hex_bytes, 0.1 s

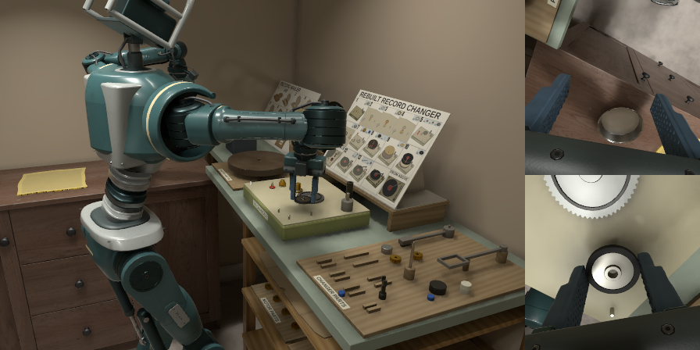R 123 488 1145, 0 100 -1, 94 -1 -34, 49. L -295 332 1560, 0 100 0, -80 0 -60, 80. Base. Camera 583, 0 35 94, 100 -1 0

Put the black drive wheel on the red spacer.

8DC70C7EF80A7F6817A4B80080080080080080045D800800800
